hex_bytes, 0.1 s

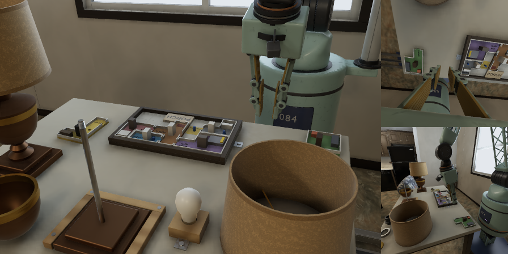R 176 378 751, 5 97 24, -94 -3 35, 28. Camera 492, -2 50 87, 100 3 0

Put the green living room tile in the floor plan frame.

7E86A080B80A7BF80DD6F
